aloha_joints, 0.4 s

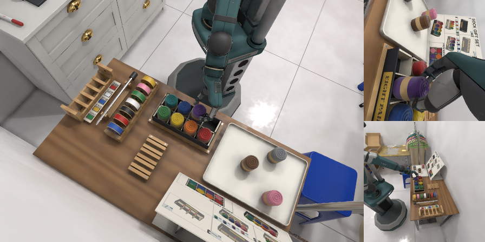R joints -57 3 126 5 -43, 343 407 904, 49 -1 -87, 0 100 -1, 44, tips 15 17 124, 21 76 125, 4 76 125. Torso joints 472. Base. Camera 589 676 1632, -21 -32 -92, -91 40 7
[-0.988, 0.059, 2.204, 0.085, -0.755, 0.46, 0.015, 0.017, 0.124, 0.021, 0.076, 0.125, 0.004, 0.076, 0.125, 0.472, 0.000, 0.000, 0.000]

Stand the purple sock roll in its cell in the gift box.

[-0.987, 0.114, 2.241, -0.006, -0.756, 0.30, 0.016, 0.030, 0.122, 0.021, 0.067, 0.124, 0.004, 0.073, 0.125, 0.472, 0.000, 0.000, 0.000]
